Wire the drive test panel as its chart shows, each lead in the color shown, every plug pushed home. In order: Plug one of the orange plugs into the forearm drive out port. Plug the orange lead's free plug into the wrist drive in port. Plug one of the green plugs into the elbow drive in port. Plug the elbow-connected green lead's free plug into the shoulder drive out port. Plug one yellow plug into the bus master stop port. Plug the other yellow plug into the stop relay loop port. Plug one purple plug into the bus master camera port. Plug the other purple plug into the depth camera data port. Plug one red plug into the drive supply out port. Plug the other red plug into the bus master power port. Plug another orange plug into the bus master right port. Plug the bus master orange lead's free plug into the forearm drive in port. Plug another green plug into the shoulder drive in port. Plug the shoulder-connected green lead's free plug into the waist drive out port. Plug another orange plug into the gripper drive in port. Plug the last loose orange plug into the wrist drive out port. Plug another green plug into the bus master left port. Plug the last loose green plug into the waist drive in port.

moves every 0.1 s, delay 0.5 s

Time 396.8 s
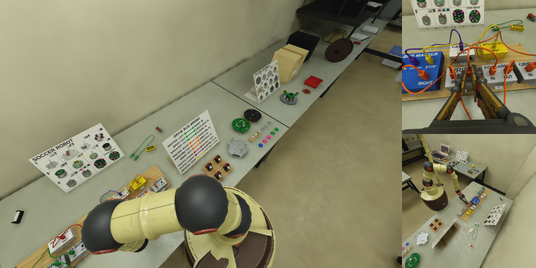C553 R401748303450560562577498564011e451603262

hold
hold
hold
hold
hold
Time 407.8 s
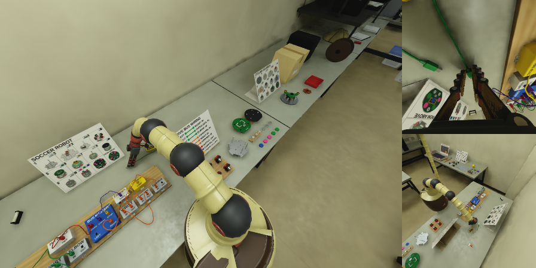C553 R376757377463585462549483414015e456626349

hold
hold
hold
R501499499
R501501499
R502503499
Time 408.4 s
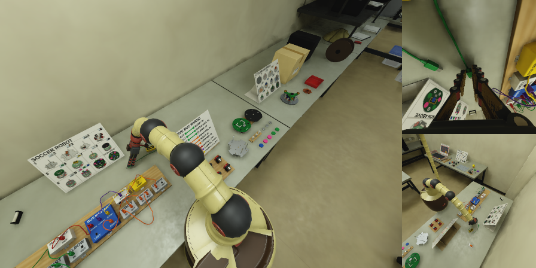C553 R376757378463585462549482414015e456626348

R502503500
R502502500
R502502499
R502503499
R502503499
R502503499
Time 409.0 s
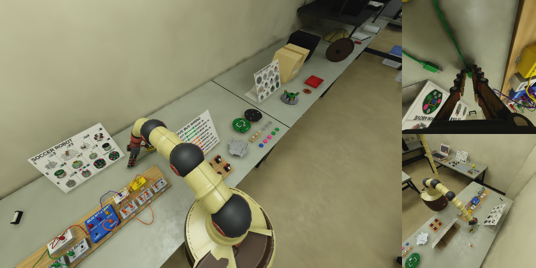C553 R376759377463585462549482414015e456628349

R502498500
hold
R501498499
hold
hold
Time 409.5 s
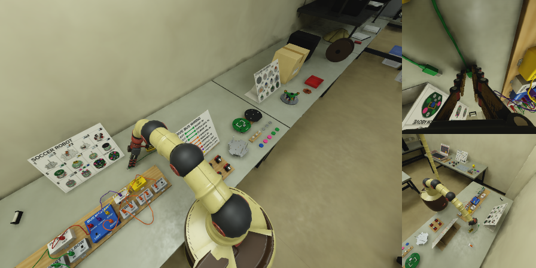C553 R376761378463584461549482414015e456629349

hold
R501497500
R501497500500500500516
hold
R502497499
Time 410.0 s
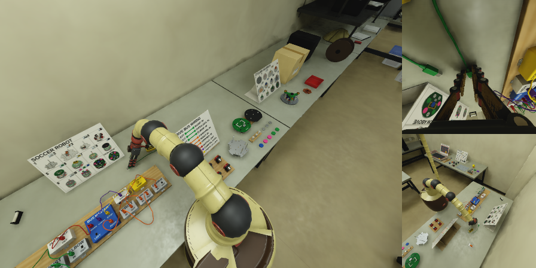C553 R376760377463585462549483414015e456629349

hold
hold
hold
R501497500
R503492502499497502500
R504486504498493503500
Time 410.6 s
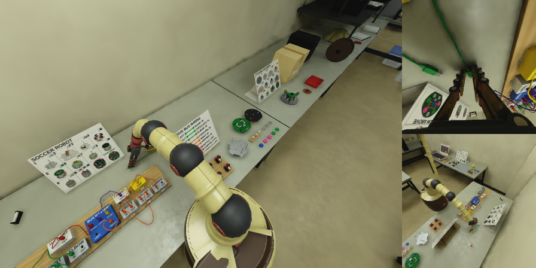C553 R377760377463585462549483414023e456629349

R505486505498489503500
R505489505498487503500
R506493505497487503500
R505495505497488504500
R504497502498492503500
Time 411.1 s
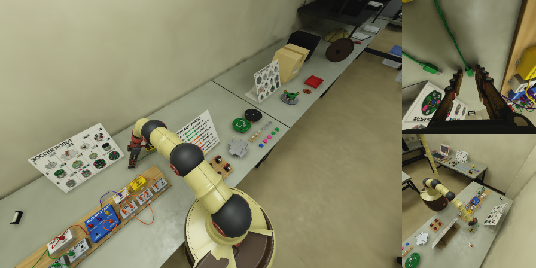C553 R377757379463583458555483418031e457629350

hold
hold
hold
hold
hold
